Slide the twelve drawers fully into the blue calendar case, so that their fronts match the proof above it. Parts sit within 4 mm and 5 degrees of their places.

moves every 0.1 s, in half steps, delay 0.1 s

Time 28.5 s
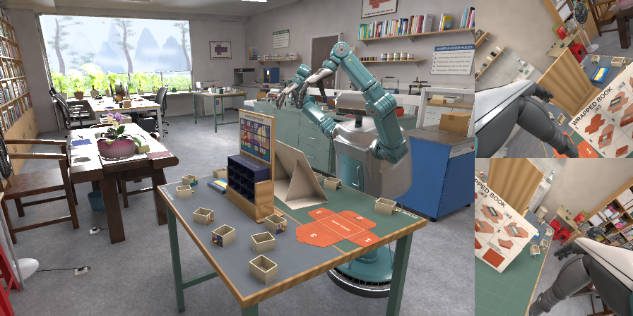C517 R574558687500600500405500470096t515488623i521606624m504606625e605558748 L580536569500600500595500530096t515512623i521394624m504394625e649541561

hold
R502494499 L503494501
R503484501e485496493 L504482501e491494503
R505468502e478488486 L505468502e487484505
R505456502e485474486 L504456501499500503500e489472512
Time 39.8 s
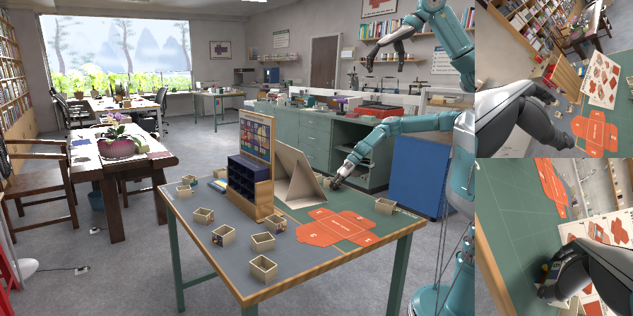C517 R624648601471591530428500431052t515512624i521579626m504579626e709583647 L629504517500600500598500480078t515498625i521407626m504404625e697508495

Rt501518498i500491499m500494499 Lt500497500i500502500m500501500
Rt501520497i500489498m500494498 Lt500490500i500507500m500504500
R500496500t501520497i500487498m500492498 L499496498503502503500t500499500i500501500m500501500e478512484
R500490500 L502504499503506503500t500502500i500499500m500502500e441540452
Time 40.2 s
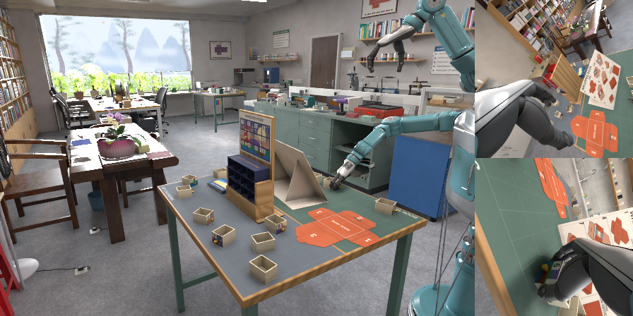C517 R624648601471591530428500431049t515515624i521578625m504579625e709583647 L629504517500600500598500480070t515495625i521411626m504408625e697508495

R499484498 L507526502496512499500e431554435
R499482498 L510538503493514498500e450542441
R500482500 L512534504495514498500e471530453
R501482502 L510530505497512499500e479524463
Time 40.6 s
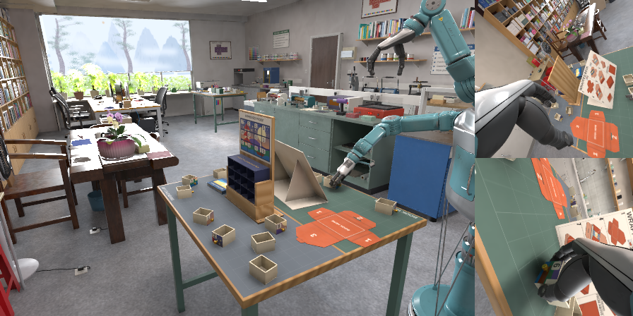C517 R624645600471591530428500431048t515515624i521578625m504578625e709581647 L630507517498600499596501473071t515496625i521410626m504410625e686517484

R502474499 L512534504498518501500e477530457
R513460495 L519562506496532501500e469550433
R521444495 L528588507492544503500e470562413
R528446495 L537606509491552503500e483562402
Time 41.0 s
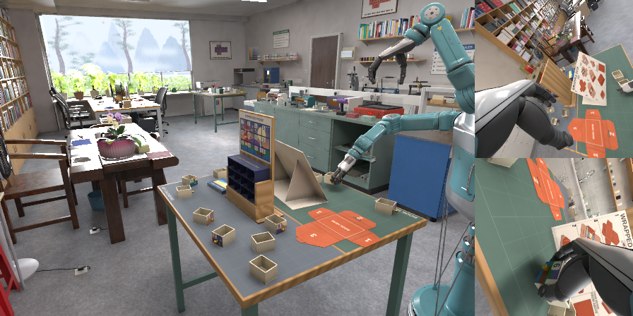C517 R625639600471591530428500431048t515515624i522578625m504578625e710578649 L633516518497600496591501459071t515496625i521410626m504410625e680525473

R533462493 L542616511491558505500e495560405
R526478495 L542620511492560507500e496568419
L540620512492560507500
L540620512494560508500
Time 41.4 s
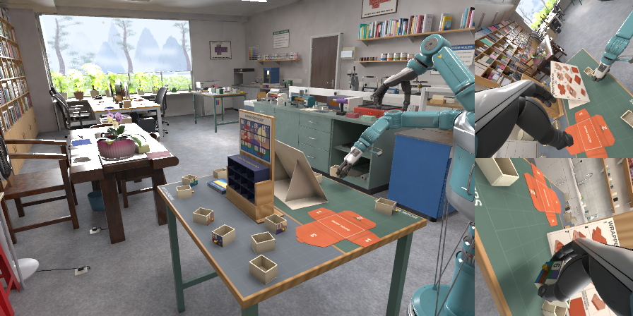C517 R631630599470591530428500431048t515515624i522578625m504578625e712574652 L641540520489599491567501426071t515496625i521410626m504410625e678539454

L542620511495560510500
R500500500502500499500 L541618509495560510500
L539618510497560510500
L539618510498560511500
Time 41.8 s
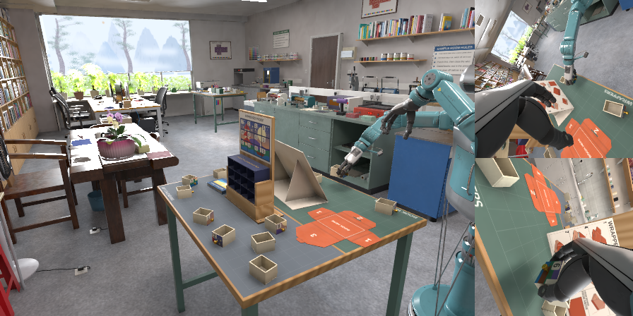C517 R632630599471591531428500431048t515515624i522578625m504578625e712574652 L649565522478597493529500404071t515496625i521410626m504410625e678557443

Rt502519497i499488498 L541618507499560511500
L541618507501560510500
L541620507502560512500
L539620508504560511500
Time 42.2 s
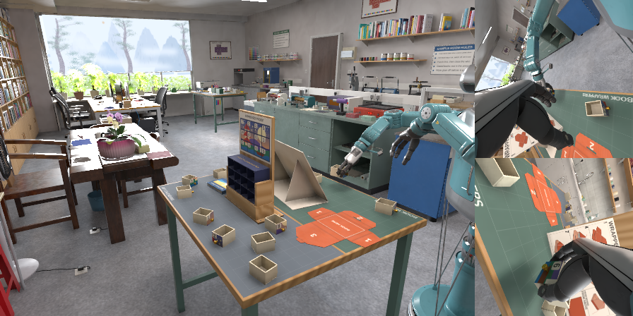C517 R631630599471591531428500431048t515515624i521578625m504578625e712574652 L658591524470595505485500401071t515496625i521410626m504410625e682573436

L538618506504560511500
L534616507506556511500
L527610510505550509500
L510592511504534505500
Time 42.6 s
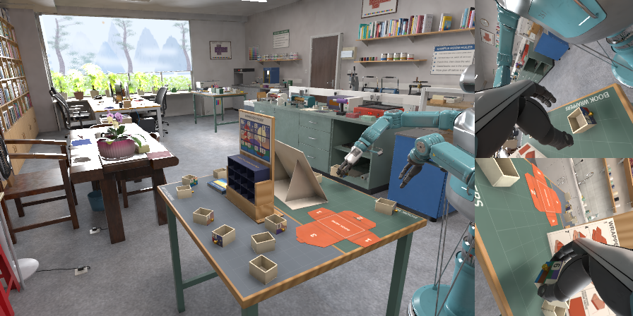C517 R631630599471591531428500431048t516515624i521578625m504578625e712574652 L666616526467592522445500416071t515496625i521410626m504410625e688587432

L498570513501518504500
L495542510
L497516503
L498502501500500500500
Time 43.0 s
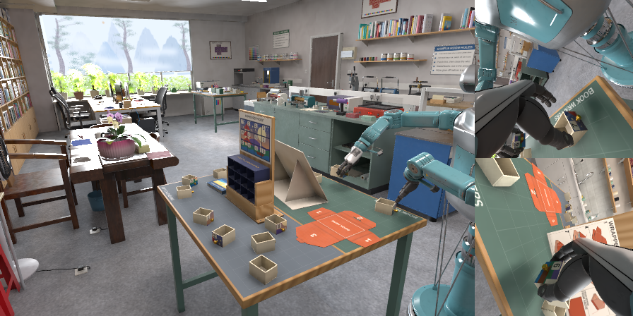C517 R631630599471591531428500431048t516515624i521578625m504578625e712574652 L667632529469591529432500427071t515496625i521410626m504410625e689594434

hold
hold
L493516511i500501500m500502500e492502509
L486536520t500497500i500504500m500504500
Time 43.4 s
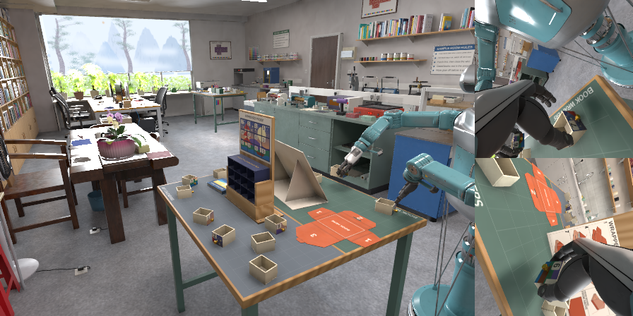C517 R631630599471591531428500431048t516515624i521578625m504578625e712574652 L667632529469591529432500427071t515496625i521410626m504410625e689594435

L481548524m500504500
L481552519t500497500
L482548517
L487540513t500492500i500505500m500503500
